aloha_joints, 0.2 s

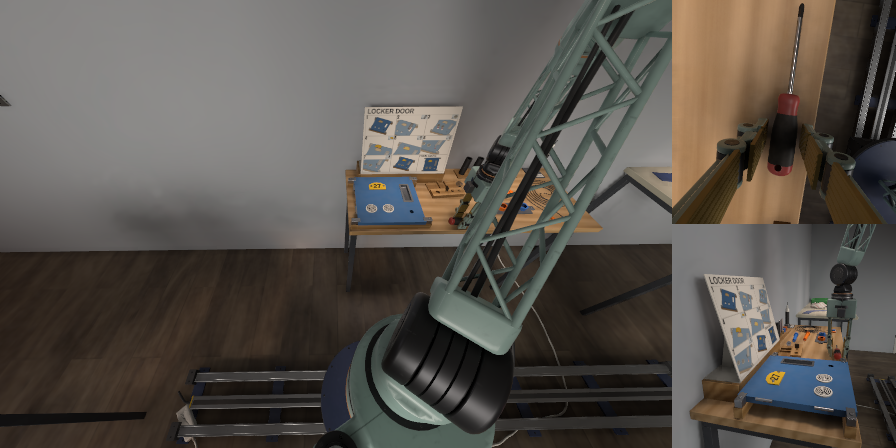R joints 62 46 115 0 19 56, 355 -614 26, 0 0 -100, -88 47 0, 44. Torso joints 149. Base. Camera 48 174 774, 56 -30 -77, -47 -88 0
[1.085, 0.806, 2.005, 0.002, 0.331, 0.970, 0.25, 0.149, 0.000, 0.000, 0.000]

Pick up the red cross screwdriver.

[1.085, 0.806, 2.006, 0.002, 0.331, 0.970, 0.17, 0.149, 0.000, 0.000, 0.000]
